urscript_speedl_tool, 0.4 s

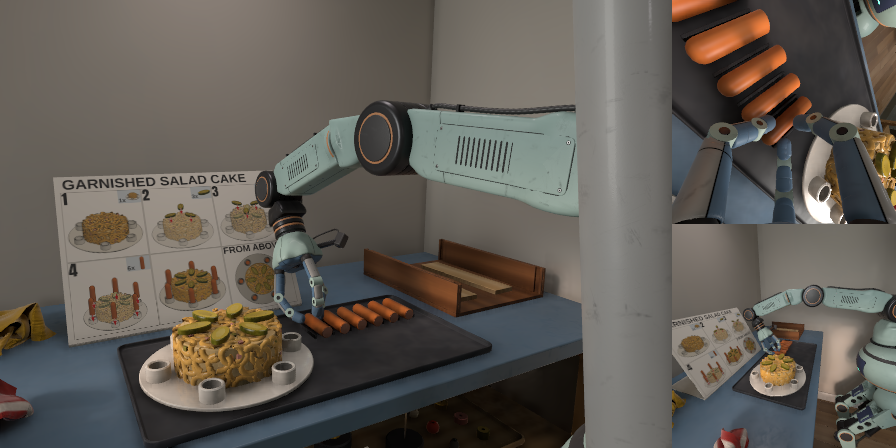R -41 320 836, 28 82 -50, -55 -29 -78, 25, tips 0 -20 147, 18 10 146, -18 10 146. Base. Camera 352, 0 19 98, 100 -1 0

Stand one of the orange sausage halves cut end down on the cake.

speedl(in_tool([-0.004, -0.002, 0.008, 0.00, 0.02, -0.01]), a=5)
rq_move(209)
set_thumb([0.000, 0.007, -0.001])
set_index([0.008, 0.003, -0.002])
set_middle([0.005, -0.004, -0.002])
set_base([0.000, 0.000, 0.000])
